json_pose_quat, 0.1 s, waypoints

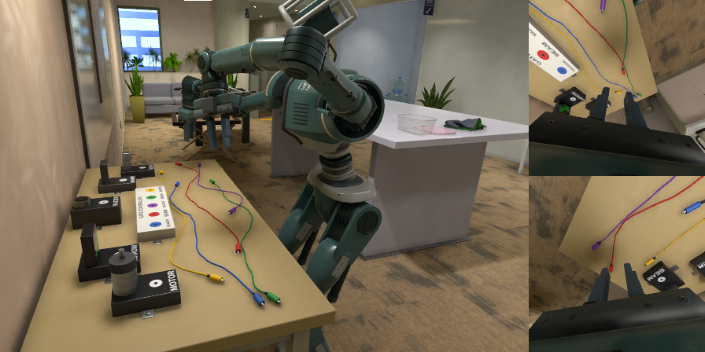R 411 -371 143, 7 -17 -98, 62 78 -9, 27. L 409 179 242, 1 35 -94, -74 63 23, 27. Base. Camera 606 1064 460, -32 -89 -32, -94 33 2
{"right": {"position": [0.411, -0.371, 0.143], "rotation": [0.062, 0.323, 0.942, -0.069], "gripper": 0.027}, "left": {"position": [0.409, 0.179, 0.242], "rotation": [0.075, -0.395, 0.901, 0.163], "gripper": 0.027}, "base": [0.000, 0.000, 0.000]}

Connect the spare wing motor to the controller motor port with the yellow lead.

{"right": {"position": [0.437, -0.359, 0.123], "rotation": [0.076, 0.375, 0.919, -0.094]}, "left": {"position": [0.419, 0.208, 0.232], "rotation": [0.089, -0.461, 0.862, 0.190]}}
